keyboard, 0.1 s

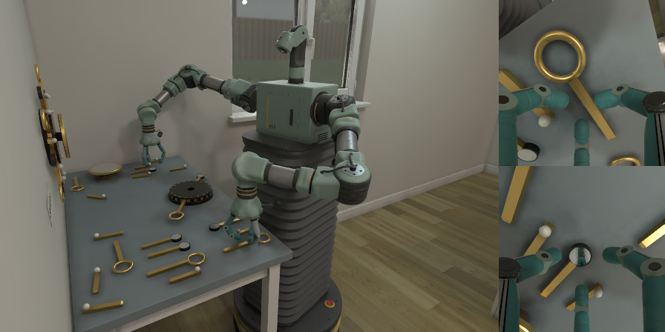R -472 516 1439, 1 100 0, 67 -1 -74, 55, tips 0 -35 146, 31 18 146, -31 17 146. L -5 546 821, 0 100 0, 52 0 -85, 33, tips 0 24 133, 21 -12 132, -21 -12 132. Base. Camera 1404, 0 35 94, 100 -1 0

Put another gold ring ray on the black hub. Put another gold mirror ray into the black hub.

R> f8 j1 x7 thumb 0 3 0 index -2 -1 0 middle 2 -1 0 L> f3 x7 index -2 1 0 middle 2 1 0
